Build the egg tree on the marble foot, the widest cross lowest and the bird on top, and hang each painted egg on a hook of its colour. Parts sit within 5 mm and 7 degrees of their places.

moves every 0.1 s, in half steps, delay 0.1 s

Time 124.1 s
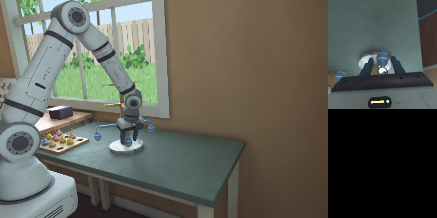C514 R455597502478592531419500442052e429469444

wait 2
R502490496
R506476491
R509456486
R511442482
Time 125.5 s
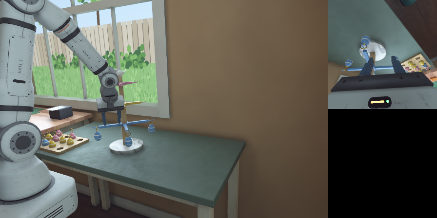C514 R436573499489592538404500473052e405456423

R385512550496516501500
R386520554496512501500
R386524554496508501500
R387526556496506501500
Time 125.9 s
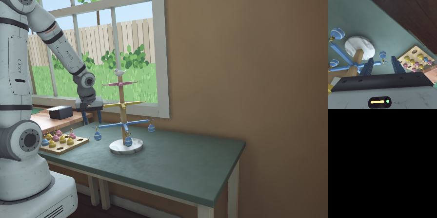C514 R412575509495593536401500484052e397455424

R387528556496504501500
R387530556
R386528554500500500500
R384528551
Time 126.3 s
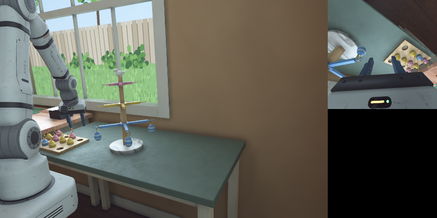C514 R388581520496594534401500487052e392458435

R381528548501500502500
R381530548
R383532547501500502500
R383534547
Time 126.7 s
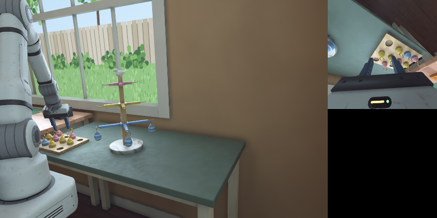C514 R364587530496594534401500488052e382462447

R387534546500502500500
R395532543498502501500
R410528537
R430522530498500501500
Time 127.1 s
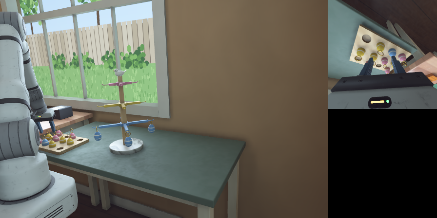C514 R341593538496594534401500489052e370470458

R453516520
R471510511
R486504505500500500500
hold
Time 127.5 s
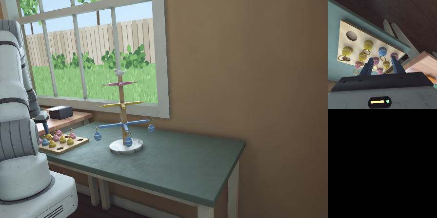C514 R332596542496594533401500489052e363476462

hold
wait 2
R501508504
R499520508
R499540516
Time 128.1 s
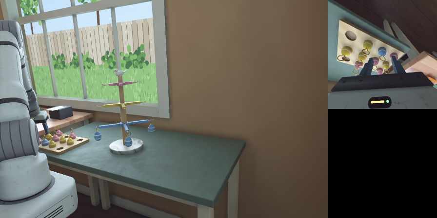C514 R332596542497594533401500490052e363476463

R499554523
R499558523
R499554518
R498540514
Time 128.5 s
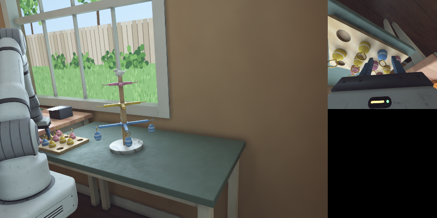C514 R331607546497594533401500490052e360483470

R499524508
R501510504
hold
R500500500
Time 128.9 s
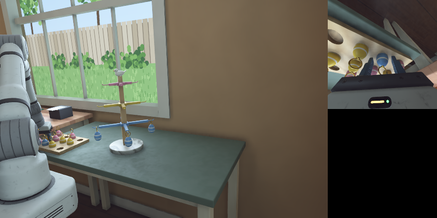C514 R331613548497594533401500490052e359487474

R499500498500502500478
hold
R500500500500500500500
hold
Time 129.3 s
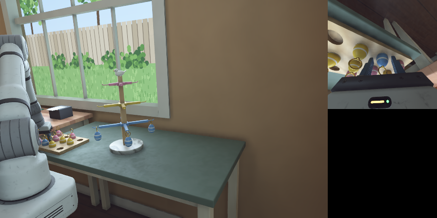C514 R331613548497594533400500491047e359487474

hold
hold
hold
R500498500500500500494
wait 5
R500488500
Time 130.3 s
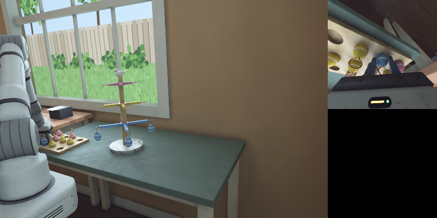C514 R331613548497594533400500490035e359487474

R500474500
R504462502500504500500
R512456506498512501500
R532448516498528501500
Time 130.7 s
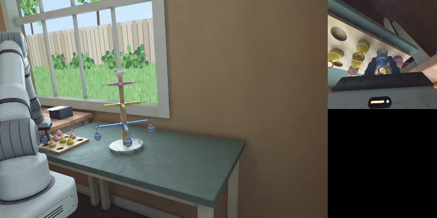C514 R332607549497594533400500492035e360485472

R551438525497544500500
R571432535497560500500
R584430540497570500500
R599438543497578500500
